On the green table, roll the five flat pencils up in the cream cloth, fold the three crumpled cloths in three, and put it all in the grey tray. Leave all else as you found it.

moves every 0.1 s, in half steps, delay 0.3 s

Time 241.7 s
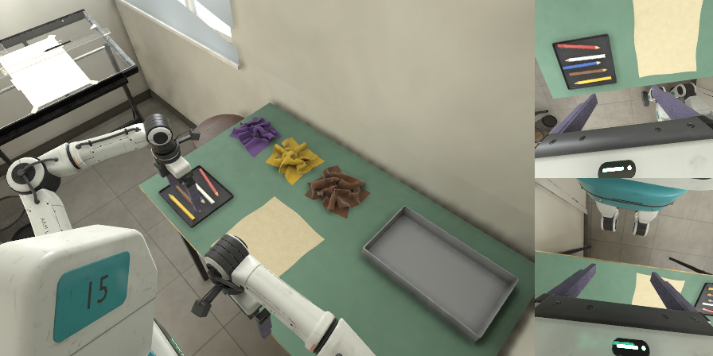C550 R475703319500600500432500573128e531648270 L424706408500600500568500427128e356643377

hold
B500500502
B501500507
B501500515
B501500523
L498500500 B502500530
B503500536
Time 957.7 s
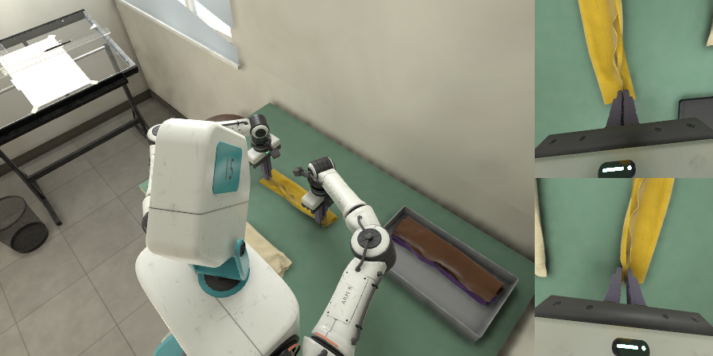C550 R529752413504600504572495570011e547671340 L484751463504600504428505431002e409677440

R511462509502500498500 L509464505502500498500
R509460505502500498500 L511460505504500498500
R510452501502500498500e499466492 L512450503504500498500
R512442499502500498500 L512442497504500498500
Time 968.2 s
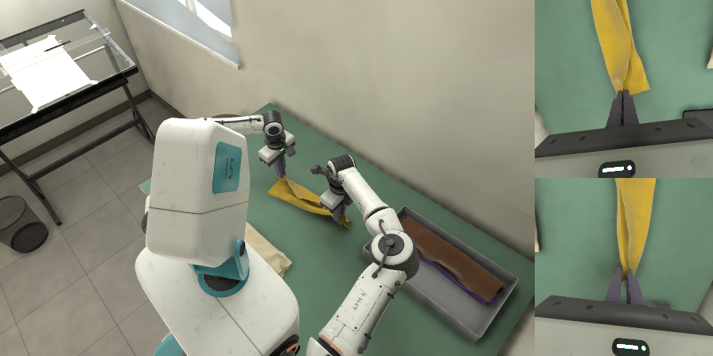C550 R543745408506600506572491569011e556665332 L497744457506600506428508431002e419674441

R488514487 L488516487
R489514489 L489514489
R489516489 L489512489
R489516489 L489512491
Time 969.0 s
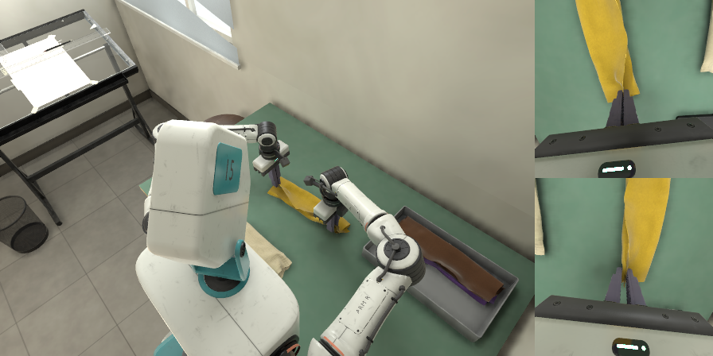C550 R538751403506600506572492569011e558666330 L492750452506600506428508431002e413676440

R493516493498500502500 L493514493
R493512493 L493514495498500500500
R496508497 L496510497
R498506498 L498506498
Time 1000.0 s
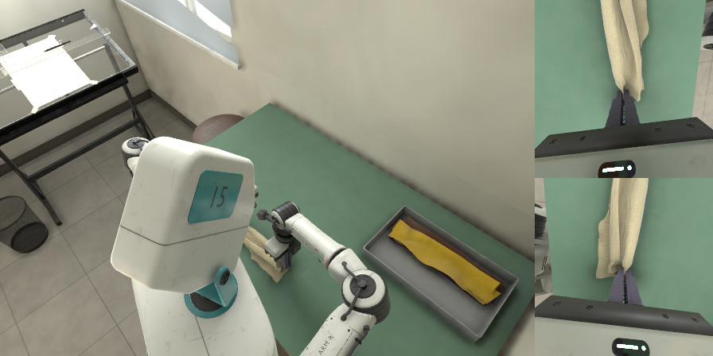C550 R498757374496600497572505570003e539672314 L461758413496600496428495431004e391680430

hold
hold
hold
hold
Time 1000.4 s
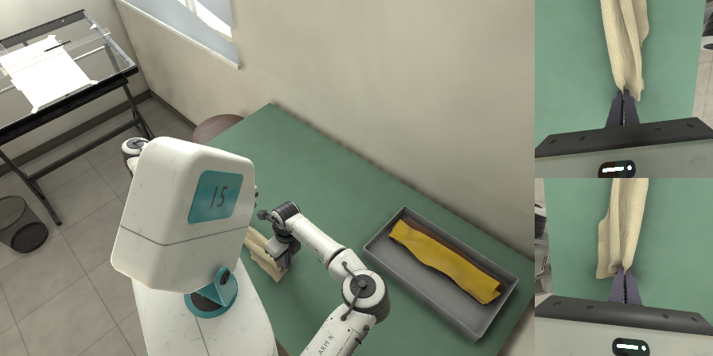C550 R498757374496600497572505569003e539672314 L461758413496600496428495431004e391680430

hold
hold
hold
hold
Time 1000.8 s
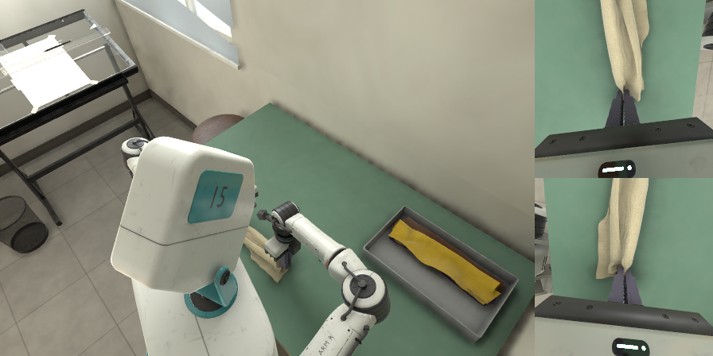C550 R498757374496600497572505570003e539672314 L461758413496600496428495431004e391680430

hold
hold
hold
hold
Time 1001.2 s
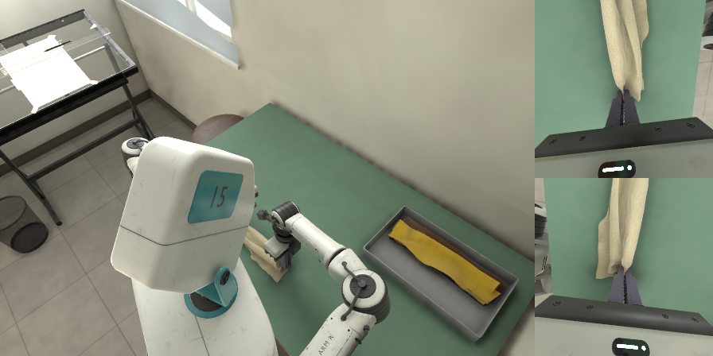C550 R498757374496600497572505569003e539672314 L461758413496600496428495431004e391680430

R498502498498500500492 L500502500500500500492
R498498498 L498498498
R498494498 L498494498
R498488498 L500488498
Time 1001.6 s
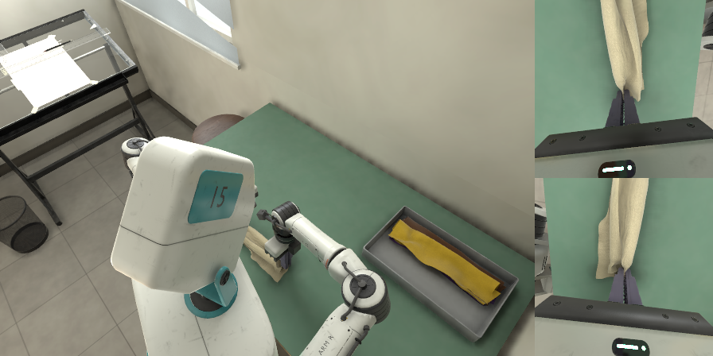C550 R498757374496600497572505569003e539672314 L461758413496600496428495431004e390680430

R498484500 L500484500
R500484500 L500484500
R500484500 L502482500
R500482500 L502482500
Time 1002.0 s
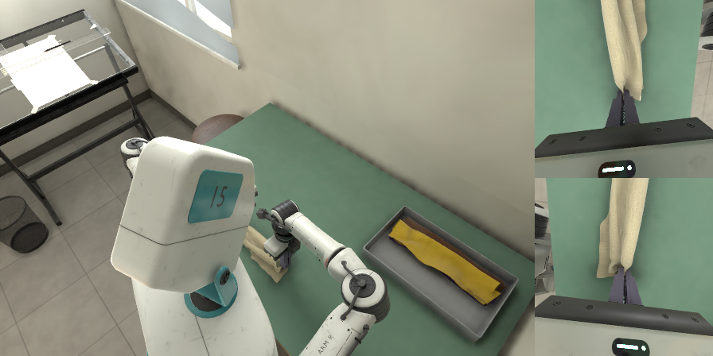C550 R498756374496600496572505569003e539671314 L461756413497600496428495431003e390680429

R500480502 L500482500
R500480502 L502480500
R502476502 L502476500
R502474502 L504474502
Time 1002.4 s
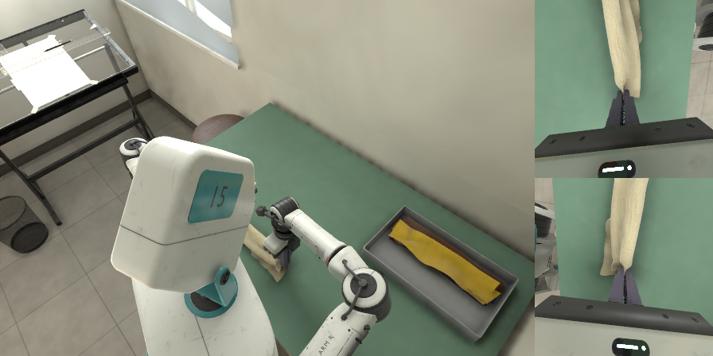C550 R498752374496600496572505569003e539669314 L461752413496600496428495431003e390680429

R502474502 L504474502
R504472503 L504474502
R504472503 L504474502
R502474504 L504474502
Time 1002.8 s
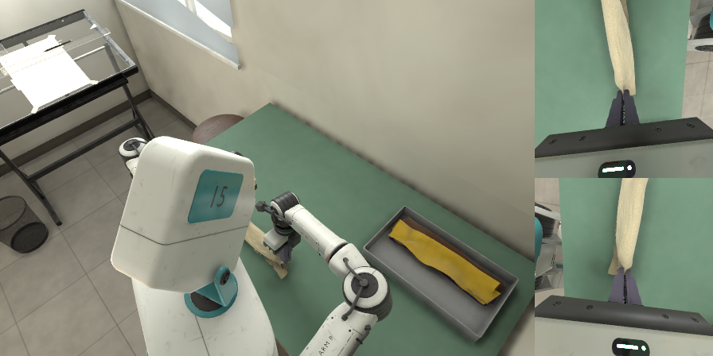C550 R498748374497600496572505569003e539667313 L461748413497600496428495431003e390680429

R502478504 L502478502
R502482502 L502482502
R502488502 L504486500
R502492502 L504490500
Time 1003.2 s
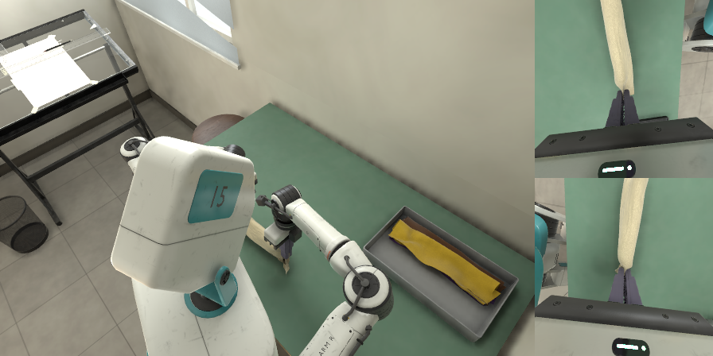C550 R499742375496600496572505569003e539664313 L462742413497600496428495431003e391680430

hold
L500500500
hold
hold
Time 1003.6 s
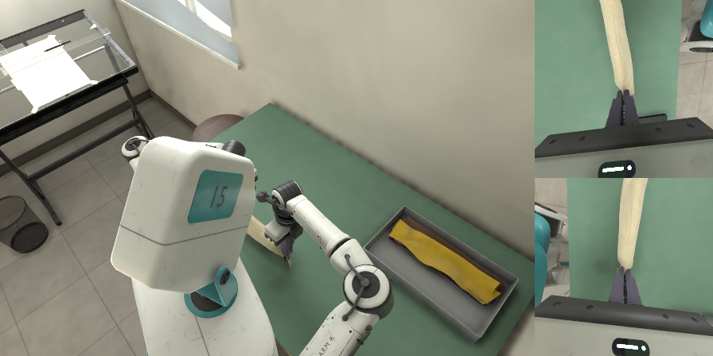C550 R500738375496600496572505569003e538663312 L463738413496600496428495431003e392680431

hold
hold
hold
hold
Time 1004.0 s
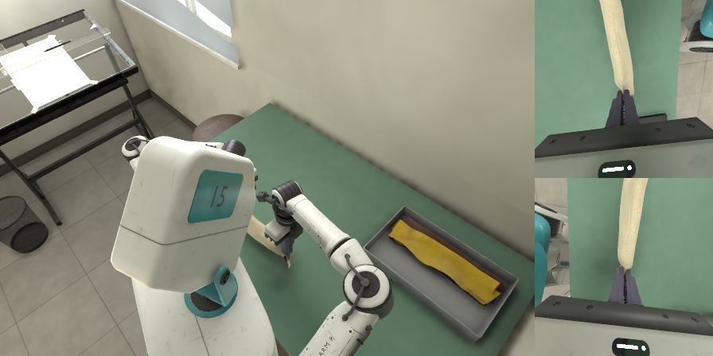C550 R500738375496600496572505569003e538663312 L463738414496600496428495431003e392680431

hold
hold
hold
hold
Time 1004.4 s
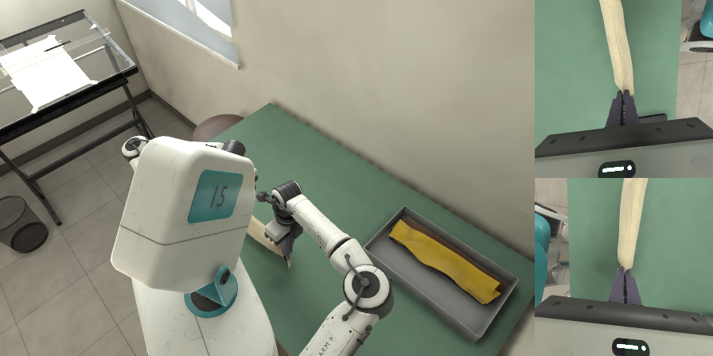C550 R500738375497600496572505569003e538663312 L463738414496600496428495431003e392680431

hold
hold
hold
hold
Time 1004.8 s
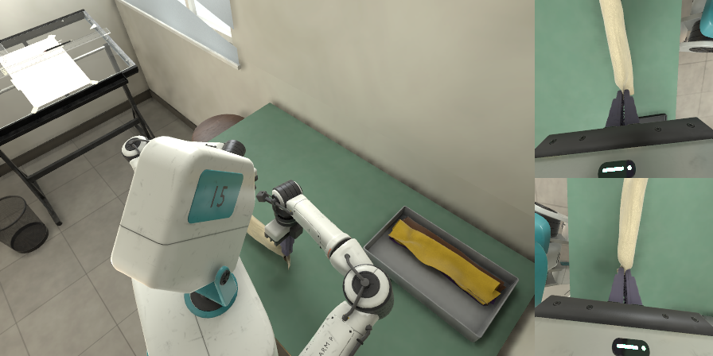C550 R500738375497600496572505569003e538663312 L463738414496600496428495431003e392680431

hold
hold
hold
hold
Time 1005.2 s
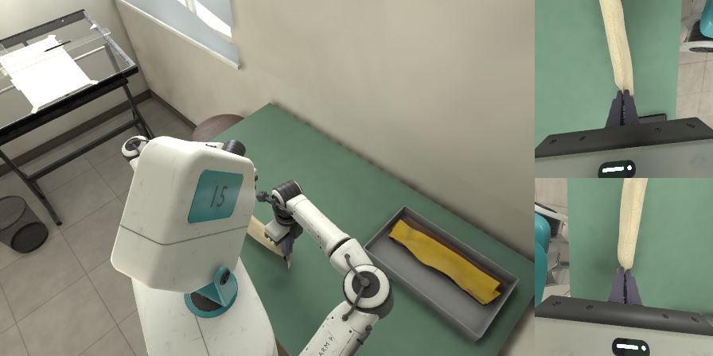C550 R500738375496600496572505569003e538663312 L463738414496600496428495431003e392680431

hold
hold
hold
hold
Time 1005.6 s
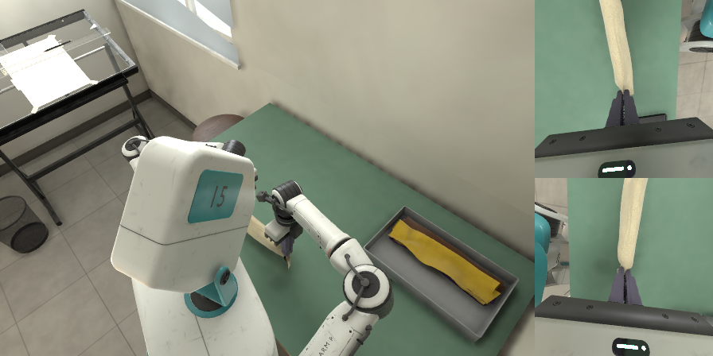C550 R500738375497600496572505569003e538663312 L463738414496600496428495431003e392680431

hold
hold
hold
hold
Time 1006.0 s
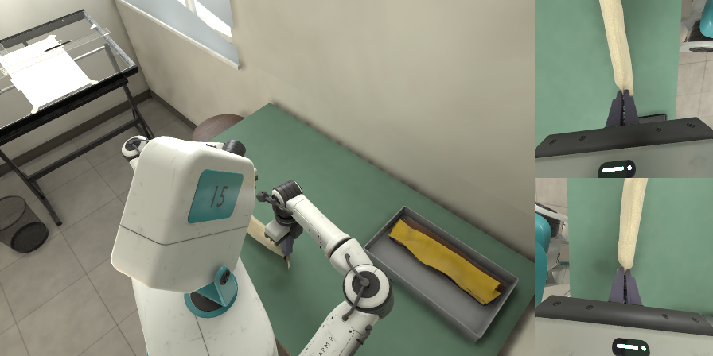C550 R500738375497600496572505569003e538663312 L463738414496600496428495431003e392680431

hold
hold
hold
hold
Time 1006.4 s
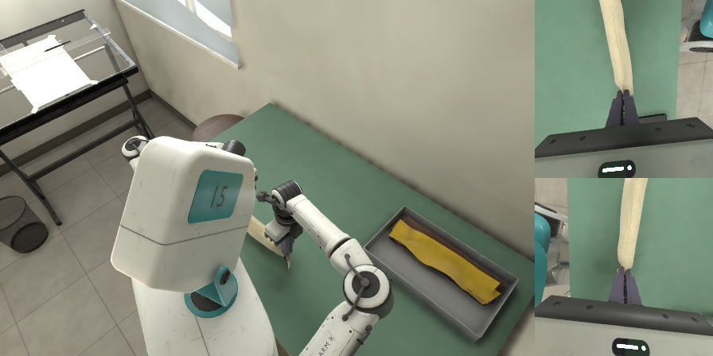C550 R500738375496600496572505569003e538663312 L463738414496600496428495431003e392680431

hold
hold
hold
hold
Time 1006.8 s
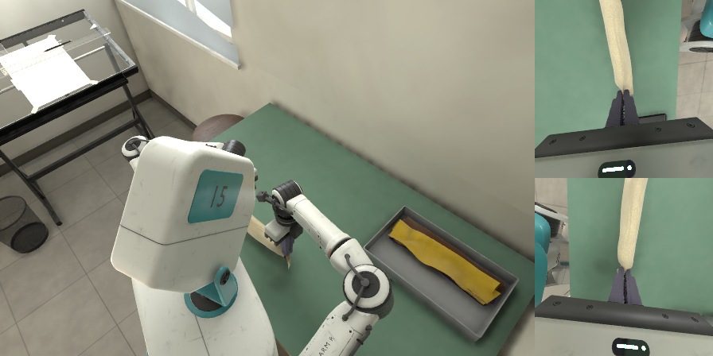C550 R500738375496600496572505569003e538663312 L463738414496600496428495431003e392680431

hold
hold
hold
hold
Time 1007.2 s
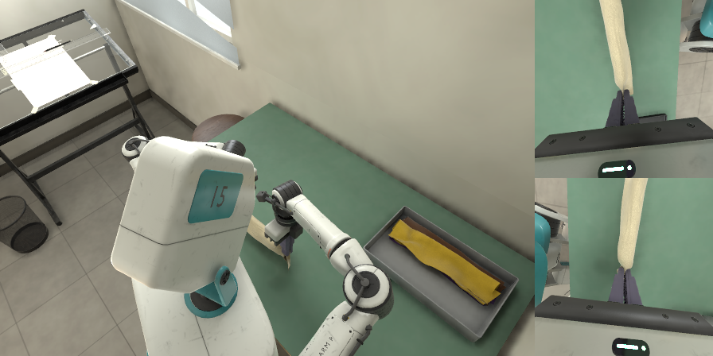C550 R500738375496600496572505569003e538663312 L463738413496600496428495431003e392680431

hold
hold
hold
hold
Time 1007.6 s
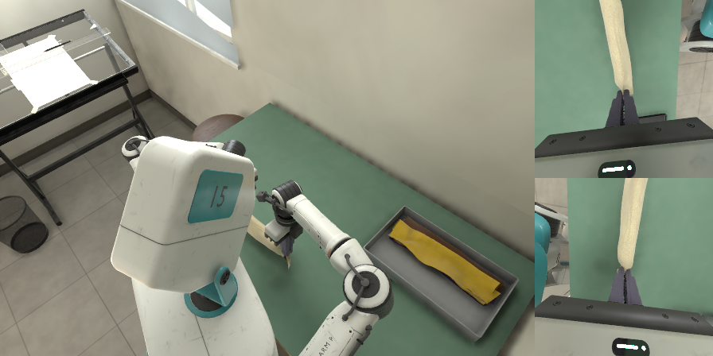C550 R500738375496600496572505569003e538663312 L463738414496600496428495431003e392680431

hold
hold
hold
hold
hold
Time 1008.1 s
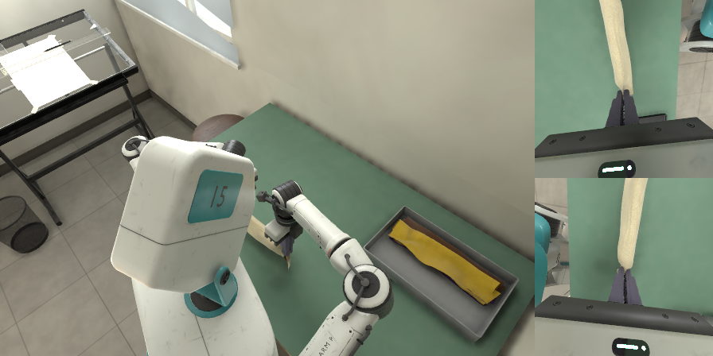C550 R500738375496600496572505569003e538663312 L463738414496600496428495431003e392680431

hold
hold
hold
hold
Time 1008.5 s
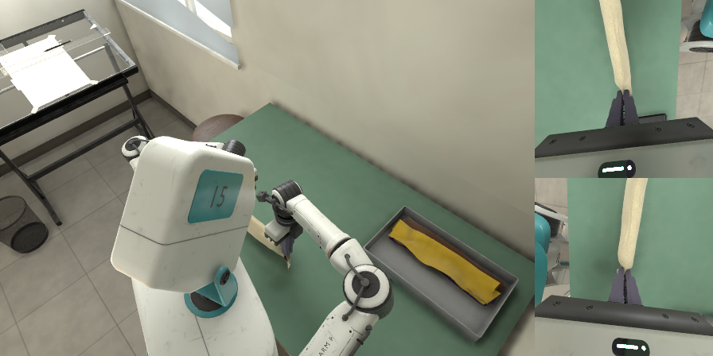C550 R500738375496600496572505569003e538663312 L463738413496600496428495431003e392680431

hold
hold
R502494500 L504494500
R506488501 L508488499
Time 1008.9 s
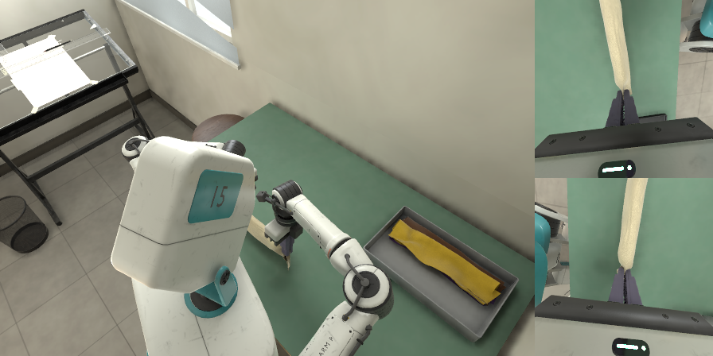C550 R500738375496600496572505569003e538663312 L463738413496600496428495431003e392680431

R514480500 L514482500
R518476500 L518476502
R522472501 L524472499
R526472501 L528472499
R528476499 L530476498498500498500
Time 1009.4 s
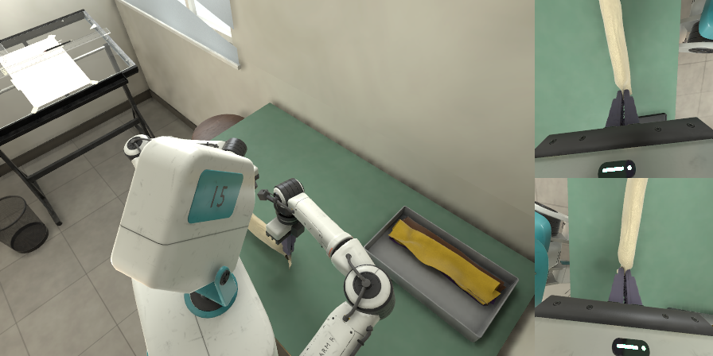C550 R501735375497600496572505569003e539662312 L465735414496600496428495431003e394679432

R530480498 L530482498
R534486496 L534486496
R537490494 L539490493
R545492491 L545492489
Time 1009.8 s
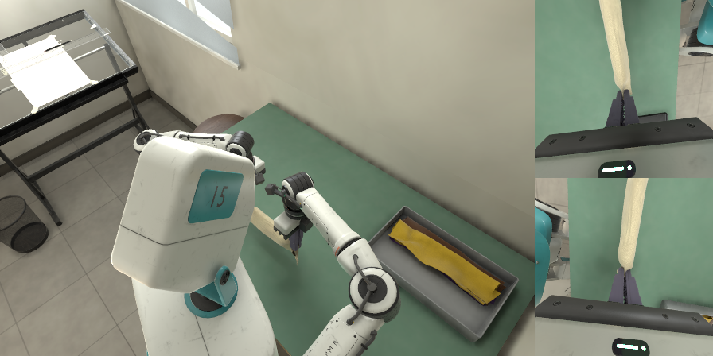C550 R507730375496600496572505569003e540659309 L470729413497600496428495431003e402678436

R551492488498500498500 L551492486498500498500e554480512
R557494485 L556492483e556480513
R560494483 L562492482e568480510
R566494480 L566496478e573482507
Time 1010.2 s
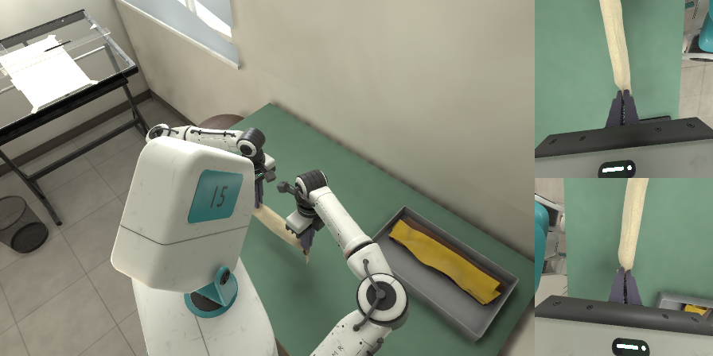C550 R516727374496600496572505569003e544659306 L479727412497600495428494431003e412676439

R568494478498500502500 L568494478498500498500e573486503
R568494478 L568494476
R566496478 L568496476
R566498476 L568496476
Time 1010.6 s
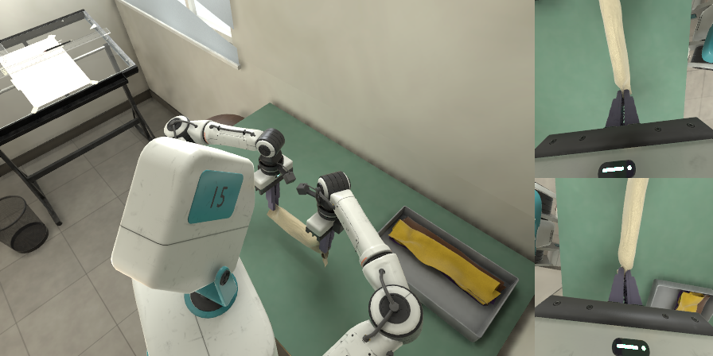C550 R529725370497600495572505569003e548659300 L492725408497600495428494431003e427671442

R563500474 L566498476498500498500
R561500475498500500500 L564500476
R561500475 L563500474
R565500474 L565500474
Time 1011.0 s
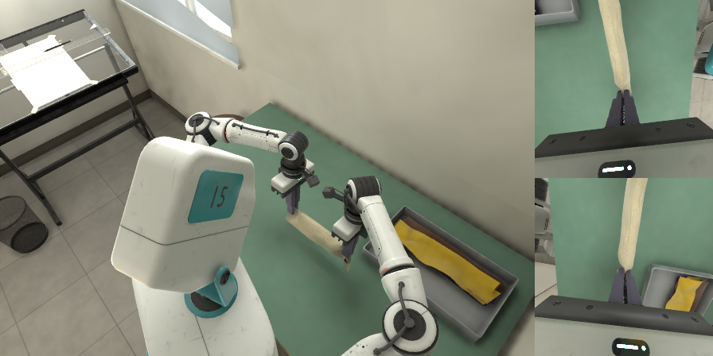C550 R544724365496600494572507569003e552660293 L507724403497600493428493431003e443669441

R565500472 L567500472498500498500
R565500470498500500500 L567500470
R567498470 L567500470
R565498470 L567500470498502498500e558488467
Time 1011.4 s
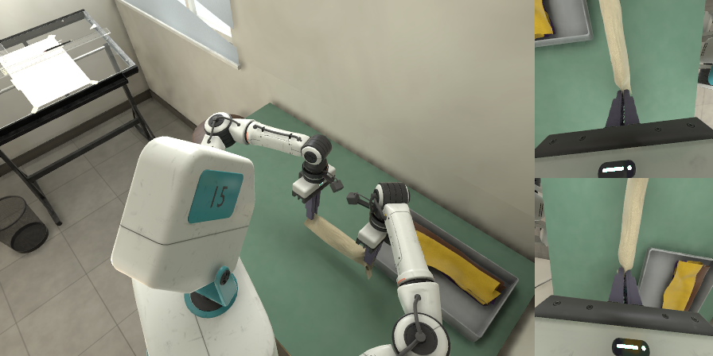C550 R558724359496600494572507569003e555661288 L522724397497600493428493431003e458668437

R565500470500502500500 L567500470e556492465
R563502470 L565498470e554498463
R559502473498500498500 L561500473e552502462
R555500473498500498500 L557500475e544498463
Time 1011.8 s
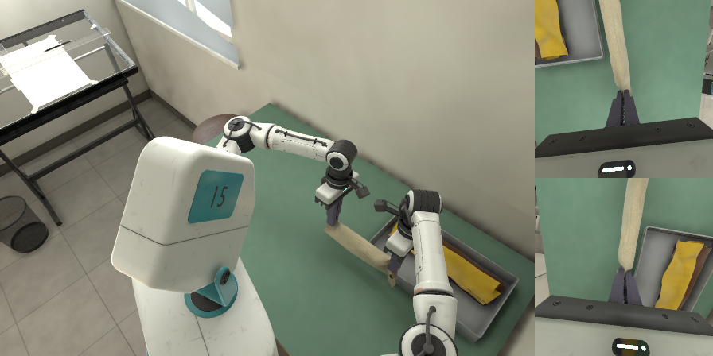C550 R573724352495600493572508569003e557662284 L536725390496600491428491432003e472666430

R551498476 L553500475
R550500476 L551500476498500496500
R550502478 L550502476
R548502478 L550502478
